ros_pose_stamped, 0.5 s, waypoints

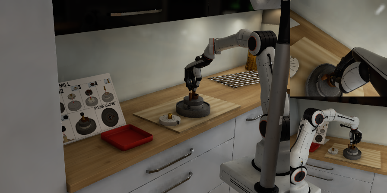R 738 -55 161, -2 -1 -100, 99 17 -2, 11, tips 28 51 175, 30 82 177, 5 86 177, -18 82 173, -39 85 155. Base. Camera -900 1117 783, 84 -44 -32, -46 -89 0
pose: {position: {x: 0.7383, y: -0.0548, z: 0.1613}, orientation: {x: -0.646, y: -0.764, z: 0.009, w: 0.004}}
gripper: {position: 0.0111}
thumb: {thumb_x: 0.0283, thumb_y: 0.0512, thumb_z: 0.1746}
index: {index_x: 0.0297, index_y: 0.0816, index_z: 0.1766}
middle: {middle_x: 0.0054, middle_y: 0.0855, middle_z: 0.1775}
ring: {ring_x: -0.0176, ring_y: 0.0822, ring_z: 0.1727}
little: {little_x: -0.0395, little_y: 0.0849, little_z: 0.1550}
base: {forward: 0.0000, left: 0.0000, turn_left: 0.000}

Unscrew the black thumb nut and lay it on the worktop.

pose: {position: {x: 0.7402, y: -0.0616, z: 0.1671}, orientation: {x: -0.474, y: -0.881, z: -0.001, w: 0.003}}
gripper: {position: 0.0063}
thumb: {thumb_x: 0.0194, thumb_y: 0.0468, thumb_z: 0.1755}
index: {index_x: 0.0299, index_y: 0.0844, index_z: 0.1775}
middle: {middle_x: 0.0065, middle_y: 0.0850, middle_z: 0.1769}
ring: {ring_x: -0.0176, ring_y: 0.0826, ring_z: 0.1727}
little: {little_x: -0.0394, little_y: 0.0853, little_z: 0.1550}
base: {forward: 0.0000, left: -0.0002, turn_left: -0.001}
